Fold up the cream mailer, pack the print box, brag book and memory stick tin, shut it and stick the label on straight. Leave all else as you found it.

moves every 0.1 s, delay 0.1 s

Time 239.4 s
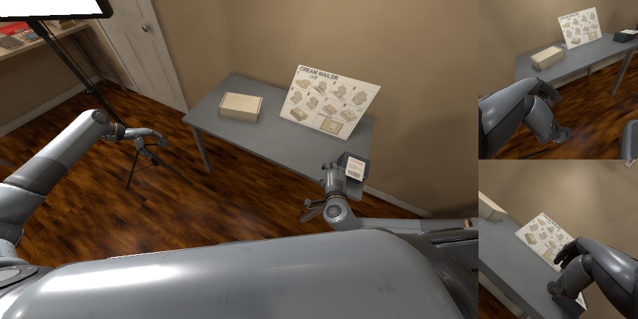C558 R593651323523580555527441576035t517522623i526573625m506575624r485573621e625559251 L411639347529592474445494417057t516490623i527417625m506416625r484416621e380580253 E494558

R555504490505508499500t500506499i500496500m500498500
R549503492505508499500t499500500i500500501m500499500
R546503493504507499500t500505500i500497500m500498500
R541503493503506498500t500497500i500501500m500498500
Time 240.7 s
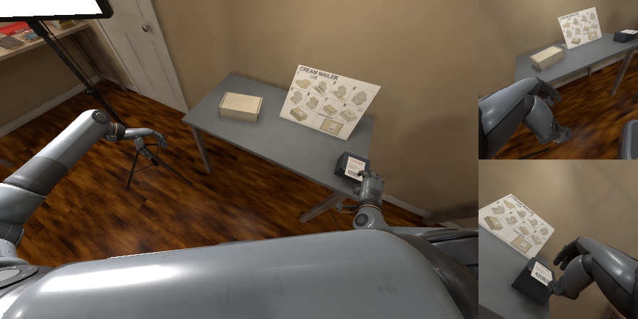C558 R622652318532575558537434565033t517522623i526572625m506572624r485572621e626555248 L411639347529592473445493417057t516490623i527417625m506416625r484416621e380580253 E494558

hold
hold
R503511504508500495500i500499500r500499500
R506521508515500491500r500498500
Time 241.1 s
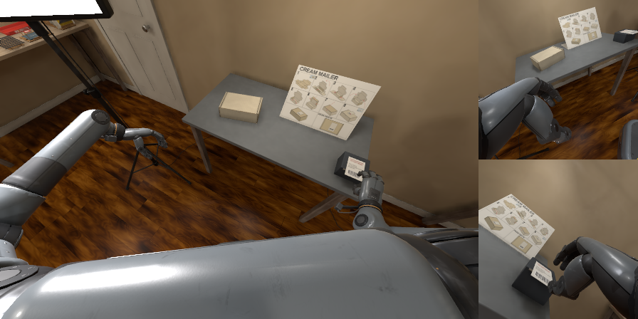C558 R623654319535571561535430562033t517522623i526572625m506572624r485572621e626559248 L411639347529592474445494417057t516490623i527417625m506416625r484416621e380580253 E494558

R506525508518500490500t501504500i500497500m500499500 L501500500
R506523508517500491500t500501500i500499500m500498500e482553503
R505517509512500493500t500503500i500498500m500499500
R505509511506500496500t500500501m500499500r500499500
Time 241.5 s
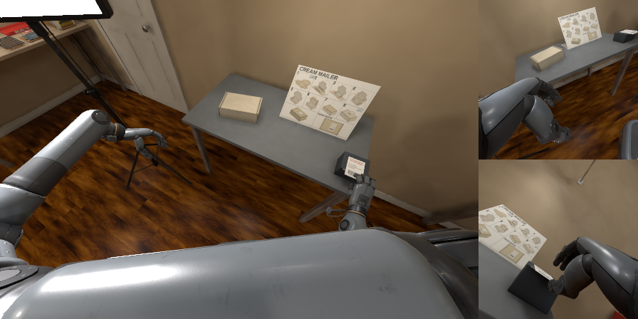C558 R625663323542550576524413543029t517524623i526570625m506570624r485571621e618581248 L411639347529592474445493417057t516490623i527417625m506416625r484416621e380580253 E494558

R506506511503500498500t500503500i500497500
R506505511503500499500t500501500i500499500m500498500r500498500
R507506510503500498500t500500499
R506506510503500498500t500502500i500497500m500498500r500497500
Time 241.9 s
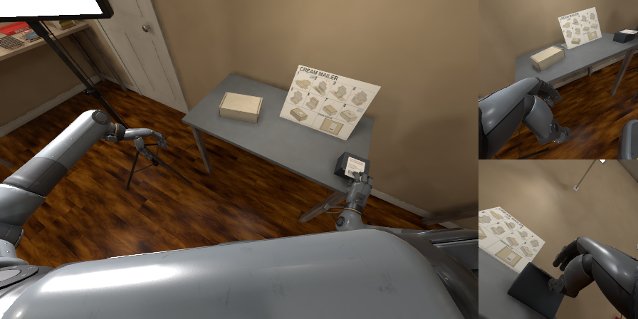C558 R628665328544544578521410539026t517526623i525568625m506569624r485569621e615587250 L411640347529592474445494417057t516490623i527417625m506416625r484416621e380580253 E494558

R503504506t500504500i500495500m500495500r501494500
Ri499495500
R500499500t500504500i499494500m500495500r501494500
Rt500504500i499494500m500495500r501494500
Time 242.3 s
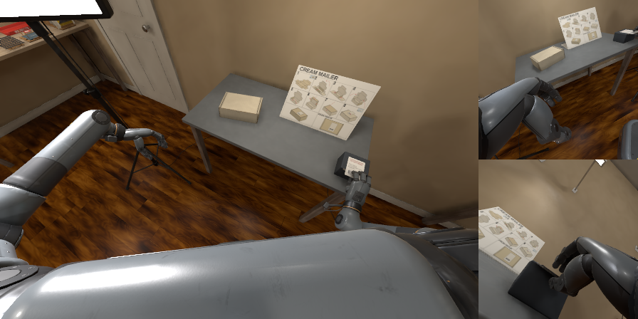C558 R629666330544543579521410538017t517530623i525562625m506564624r486563621e614589251 L411640347529592473445494417057t516490623i527417625m506416625r484416621e380580253 E494558

Ri499494500m500495500r501494500
Rt500504500i499494500m500495500r501494499
Rt500504500i499494500m500495500r501494499
Rt500504500i499494499m500495500r501494500
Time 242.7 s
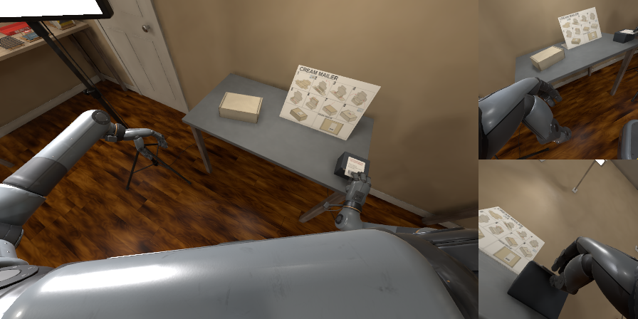C558 R629666330544543579521410538006t517534623i524555625m506558625r487555621e614589251 L411640347529592473445493417057t516490623i527417625m506416625r484416621e380580253 E494558

Rt500504500m500495500
Rt500502500i500498499m500495500
Rt500504499i500497499m500500499r500496500
Rt501509497i500494498m500500499
Rt501513495i499492497m500499498r500497499
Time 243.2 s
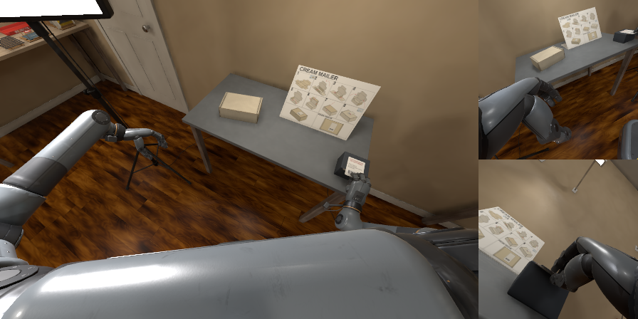C558 R629666330544543579521410538001t517536624i524553625m506554624r487551622e614589251 L411640347529592474445494417057t516490623i527417625m506416625r484416621e380580253 E494558

Rr500496498
Ri499491497m500498499
hold
hold
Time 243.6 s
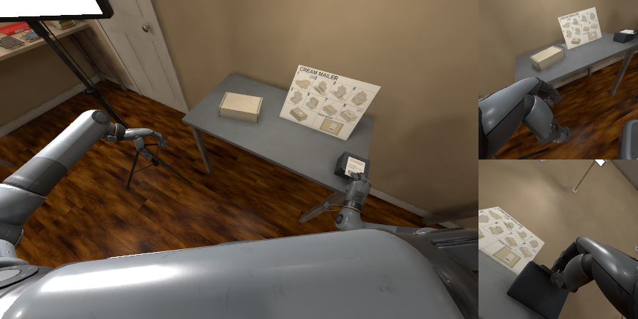C558 R629666330544543579520410538000t517538623i524552625m506553623r487550621e614589251 L411640347529592474445494417057t516490623i527417625m506416625r484416621e380580253 E494558

hold
R499497498
R498492497m500499500
R497490495
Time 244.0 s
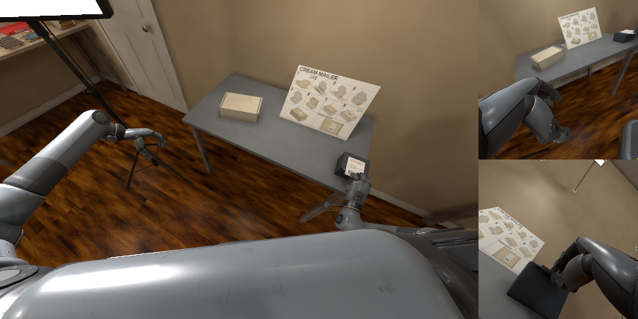C558 R629665330544543579521410538000t517538623i524551625m506552623r487550621e615587251 L411640347529592473445493417057t516490623i527417625m506416625r484416621e380580253 E494558

R496488493
R496483493
R497479494
R497477494
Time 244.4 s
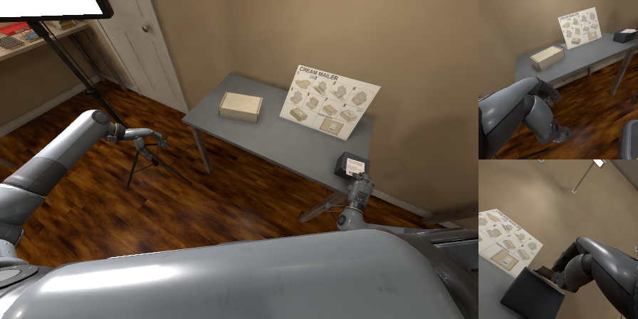C558 R627659327544543579521410538000t516539622i524550625m506553624r487547620e619581249 L411640347529592474445494417057t516490623i527417625m506416625r484416621e380580253 E494558

R497477494t503509497m500497498
R496475493
R495472491
R494471490
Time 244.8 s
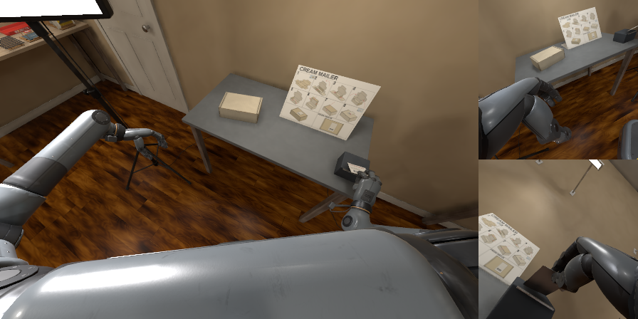C558 R626648324544543579521410538000t517539622i524550625m506553623r487547620e623570247 L411640347529592473445493417057t516490623i527417625m506416625r484416621e380580253 E494558

R495474491e506476502
R497484495
R499495499
hold
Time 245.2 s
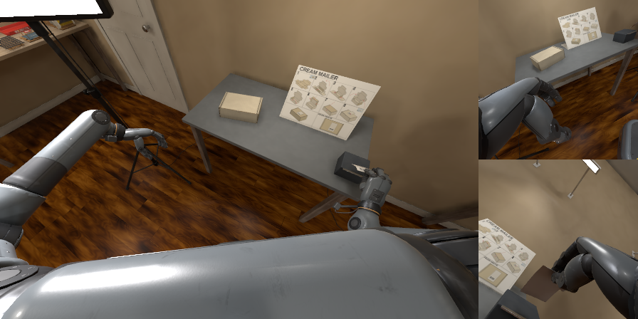C558 R624639321544543579521410538000t517539622i524550625m506553623r487547620e625563247 L411639347529592473445494417057t516490623i527417625m506416625r484416621e380580253 E494558

hold
B501500501
B507500507
R500500500 B518500519
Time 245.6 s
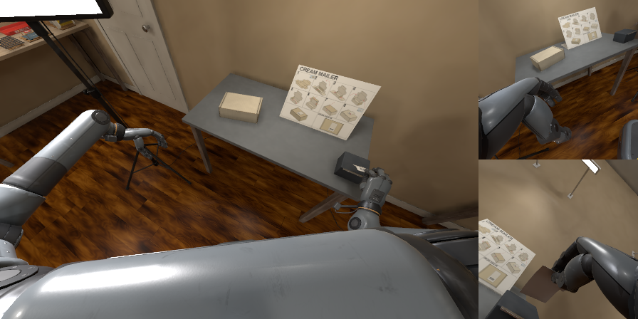C558 R624639321544543579521410538000t517539622i524550625m506553623r487547620e624563249 L411639347529592474445494417057t516490623i527417625m506416625r484416621e379580253 E494558

R499500502 L499502502 B531501533
R498501506 B542502545
L497504505 B551502553
L497502502 B558503559
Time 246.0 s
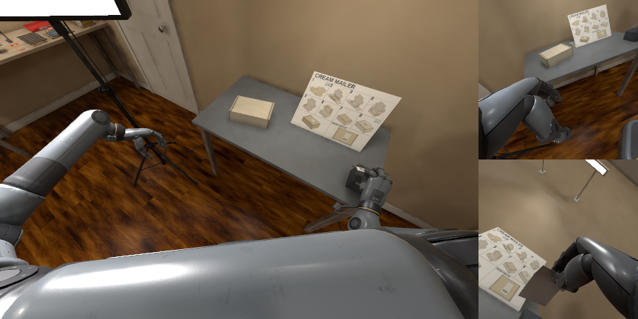C558 R623639322544543579521410537000t517539622i524550625m506553623r487547620e623563254 L411639347529592474445494417057t516490623i527417625m506416625r484416621e378580254 E494558

B562504563
B563504566
B562504562
B557503557
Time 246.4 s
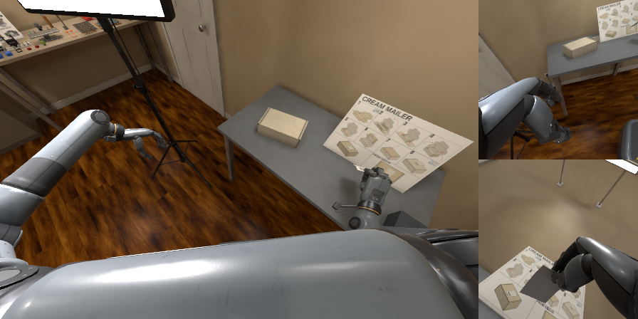C558 R624639321544543579521410538000t517539622i524550625m506553623r487547620e623563253 L411639347529592473445493417057t516490623i527417625m506416625r484416621e378580253 E494558

B550502550
B541502542
L501498497 B530501531
B517501517
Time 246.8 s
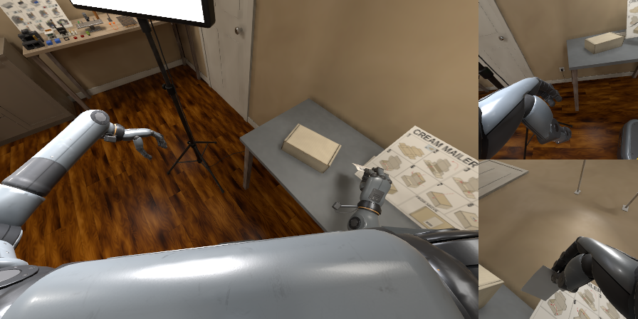C559 R624639321544543579521410538000t517539622i524550625m506553623r487547620e624563249 L411640346529592473445493417057t516490623i527417625m506416625r484416621e379580251 E494558

R501499495 L502498498 B506500503
B502500493
B504500484
R501500500 B509500475
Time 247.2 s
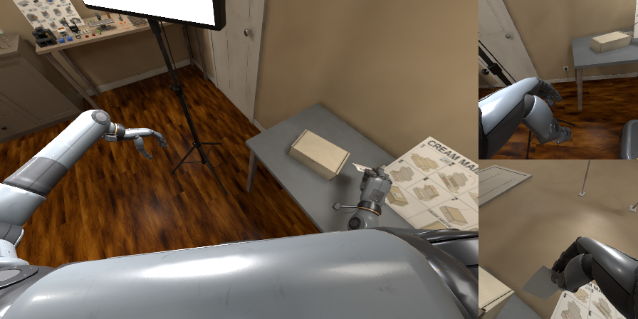C558 R624639321544543579521410538000t517539622i524550625m506553623r487547620e625563247 L411639347529592474445494417057t516490623i527417625m506416625r484416621e380580255 E494558

L500502503 B513500466
R500501503 L501502504 B516500458
B519500449
R502500498 B521499441
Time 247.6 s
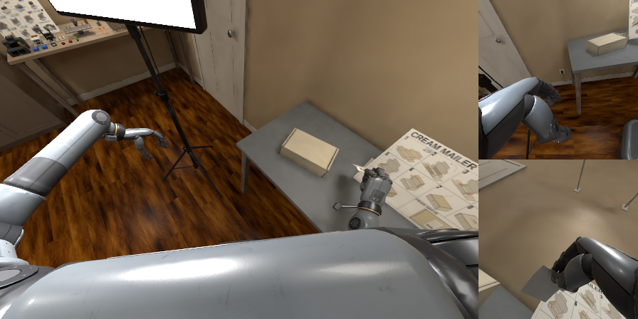C558 R624639321544543579521410538000t517539622i524550625m506553623r487547620e626563245 L412640347529592473445494417057t516490623i527417625m506416625r484416621e381580256 E494558

B523499434
B525499428
R500500501500501500500t503509498m500496498 L501500502 B527498424
B529498418
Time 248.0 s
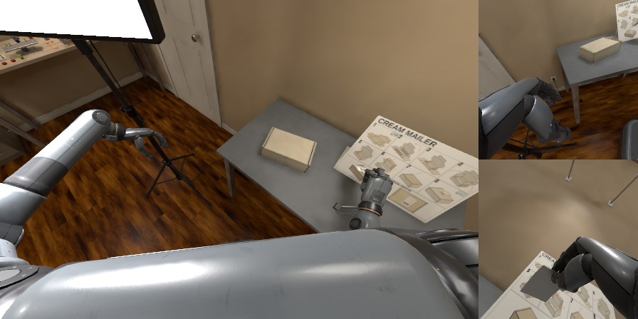C558 R624639321544543579521410538000t517539622i524550625m506553623r487547620e625563245 L411639347529592474445494417057t516490623i527417625m506416625r484416621e381580259 E494558

R501501500 B530498416
B531498416
B531497414
B530497415
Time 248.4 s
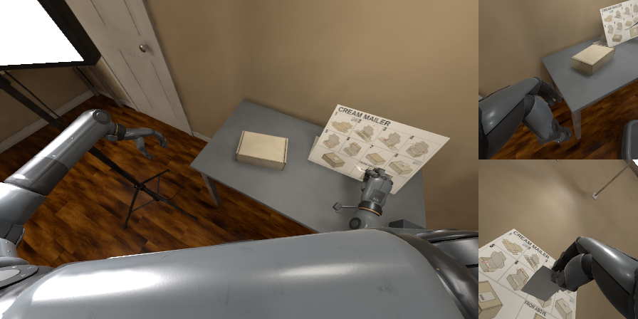C558 R624639321545543578521410537000t517539623i524550625m506553623r487547620e626563245 L412639347529592473445494417057t516490623i527417625m506416625r484416621e381580259 E494558

R500500499 B529497418
B529497423
B528497426
R500500500 B526498432
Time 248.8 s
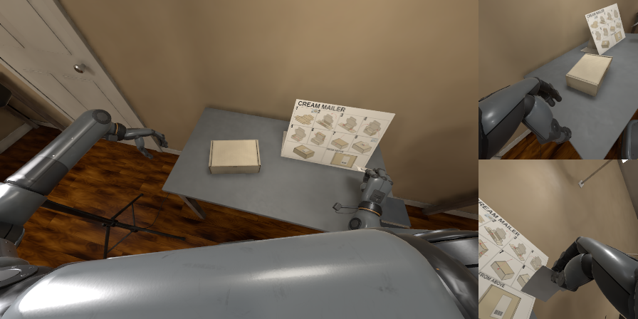C558 R624639320545543578521410537000t517539623i524550625m506553623r487547620e625563245 L412639347529592473445493417057t516490623i527417625m506416625r484416621e381580258 E494558

L500500499 B523498439
B521498445
B519498450
R500499500 B516499458
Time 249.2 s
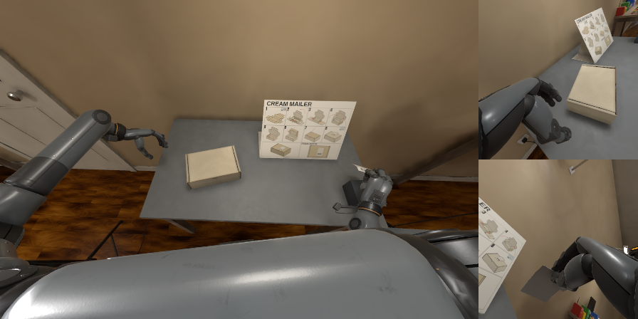C558 R624639320545543578521410538000t517539623i524550625m506553623r487547620e625563246 L412639347529592473445493417057t516490623i527417625m506416625r484416621e381580256 E494558

L499500499 B513499468
B509499476
R499499499 B506499483
R498499499500499500500 L499499498
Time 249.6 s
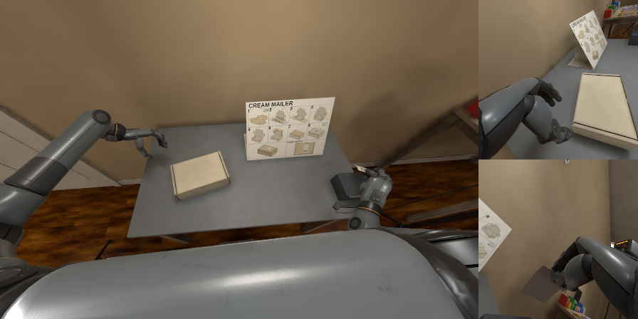C559 R624639320545543578521410538000t517539623i524550625m506553623r487547620e625563246 L411639347529592473445493417057t516490623i527417625m506416625r484416621e380580253 E494558

L499499498
hold
R500500500
hold
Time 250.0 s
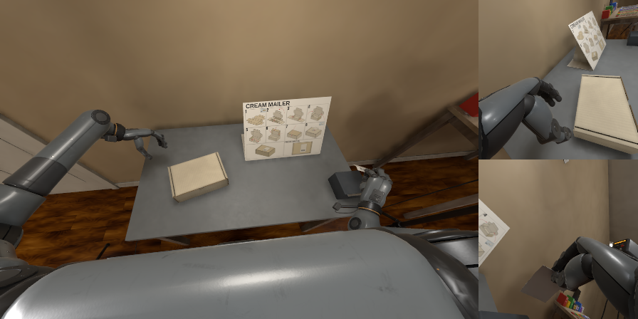C558 R624639321544543579521410538000t517539623i524550625m506553623r487547620e625563247 L411639347529592474445494417057t516490623i527417625m506416625r484416621e380580253 E494558

hold
hold
hold
B500500500
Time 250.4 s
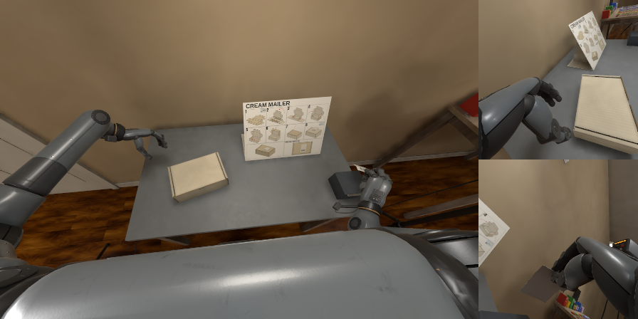C558 R624639321544543579521410538000t517539623i524550625m506553623r487547620e625563247 L411639347529592473445493417057t516490623i527417625m506416625r484416621e380580253 E494558

Lt510495501i501493500m500498501
Lt539475496i502480497m500483502r499492500
Lt554451482i505457485m500458496r498477499
Lt544433464i505456480m500441481r496459491
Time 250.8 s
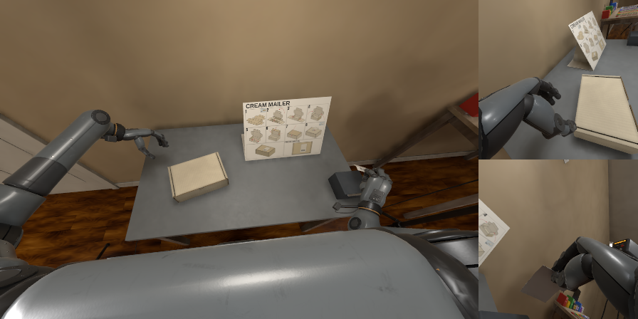C558 R624639321544543579521410538000t517539623i524550625m506553623r487547620e625563247 L411639347529592473445493417056t553469621i529395621m506398627r483407621e380580253 E494558

Lt507429455i504466479m500451476r495454481
Lt487451467r497469483
Lt484476484i501491492m500489490
Lt491493496i501494494m500496496r499491491
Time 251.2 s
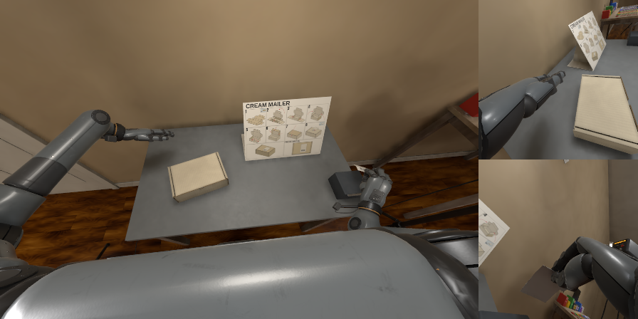C558 R624639321544543579521410538000t517539623i524550625m506553623r487547620e625563247 L411639347529592473445494417029t563400576i533361600m506349603r479363604e380580253 E494558

R499500500 Lt495496498
R484500501500498500500 L500500498501502501500r499495495
R465500502500495501500 L499501495502504502500i500501500r500498498
R455500502500494501500 L498502494502505502500
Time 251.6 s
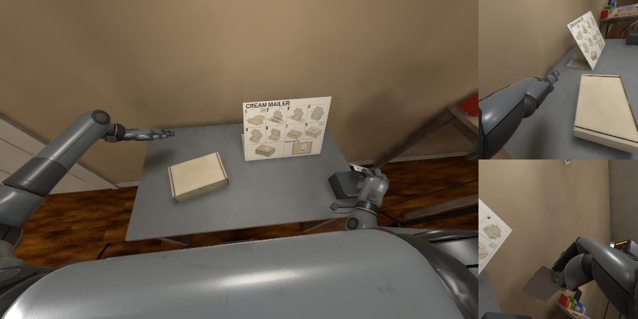C558 R616639321541543580520410539000t517539623i524550625m506553623r487547620e624564247 L411640346527593474443494418027t558397574i533360600m506347601r478356597e379580252 E494558

R452500502500493501500 L498502494502505502500i500501500
R447500502500492501500 L498502494503506503500i501496495
R441501503500491501500e494519507 L498502493503507504500
R438501503500491501500 L499502492503507504500
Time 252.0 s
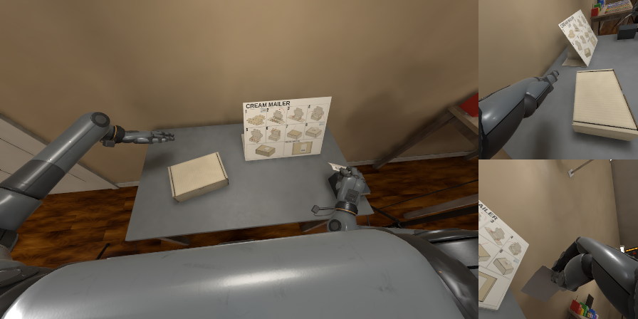C558 R593639322531544584517410541000t517539623i524550625m506553623r487547620e622572249 L410641343521595476436494424026t558397574i533361601m506347601r478356597e379579250 E494558

R437500503501491501500 L499503492503507503500
R437501503500491501500 L498503493503507503500
R438501503500491501500 L498502493503507503500i500501500
R437501503500490501500e483528511 L498503492503507504500i500497496
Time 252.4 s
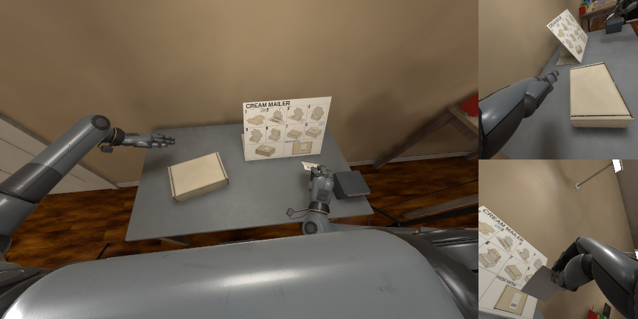C558 R565639324520544588513410542000t517539623i524550625m506553623r487547620e617584251 L409642340514597478428495431027t558397574i533361601m506347601r478356597e378579248 E494558

R437500503500490502500e481527514 L498503492503507504500
R437500504500491502500e478528513 L499502492504507503500
R437501504500491501500e475528513 L498502492504507503500
R437501503500490501500e473527513 L498503491503507503500
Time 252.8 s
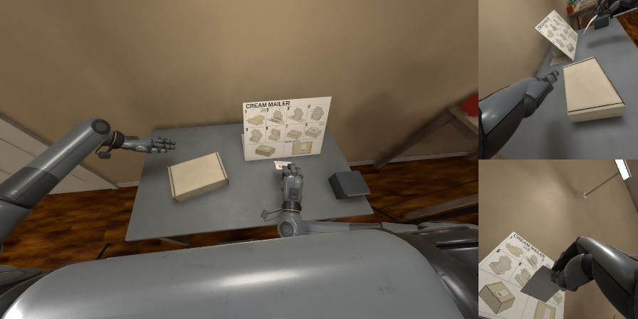C558 R537640325507544590509410543000t517539623i524550625m506553623r487547620e607597257 L408643337506598483422494438027t558397574i533360600m506347601r478356597e377578245 E494558

R438501503500491501500e471525514 L498503492503507503500i500501500
R438501503499491501500e468524515 L498503492503507504500i500497496
R438501503499490501500e466521514 L498502492503507504500
R437500503500490502500e464519514 L498502492503507503500
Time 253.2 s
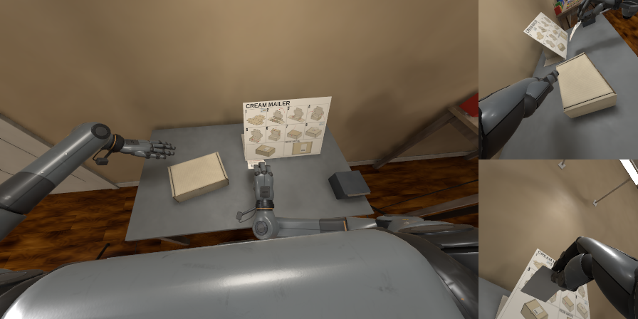C558 R509640326494544590504410544000t517539623i524550625m506553623r487547620e593607263 L407644333499599487416493447027t558397574i533361601m506347601r478356597e376577243 E494558

R437500504500491502500e461517515 L498502492503507503500
R438501504499491501500t502508497e460515514 L498503492503507504500i500501500
R439501503499491501500e460512513 L499503493503507504500i500497496
R444500503500491501500e462508512 L499503493503506503500
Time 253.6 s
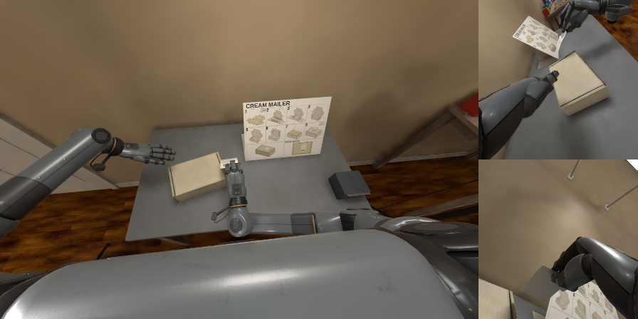C558 R481640328482543588500410544000t517539623i524550625m506553623r487547620e575614269 L406645330493599493411490456026t558397574i533362602m506347601r478356597e375575240 E494558

R450500503500492501500e465505511 L499502493502506502500
R453501503499493501500e466503509 L498502494502506502500
R456501502499493501500e467501508 L499502494502505503500
R470500501 L499501496502503502500i500501500
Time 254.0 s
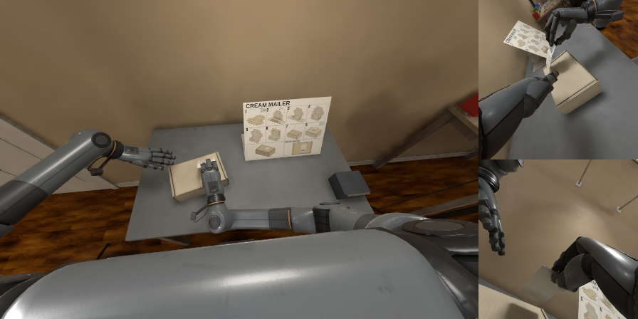C558 R459640329472543586496410544000t517539623i524550625m506553623r487547620e559616273 L405647328489599497408488463027t558397574i533360600m506347601r478356597e374574238 E494558

Li500497496
R500500500
hold
hold
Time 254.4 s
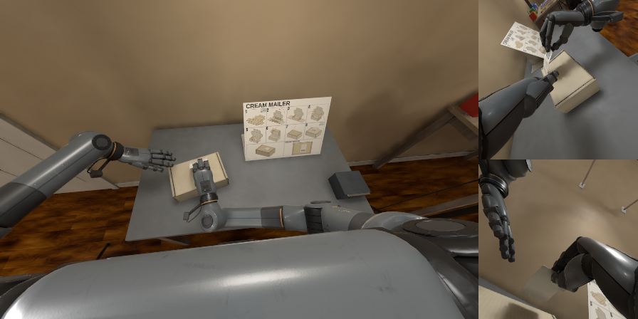C558 R456640329471543585496410544000t517539623i524550625m506553623r487547620e557616273 L405647327488599498408488464027t558397574i533360600m506347601r478356597e374574237 E494558

Li500501500
R500503501500499500500 L501502500
R500511504500498500500 L506505502
R500517506500497499500 L509508503i501495494
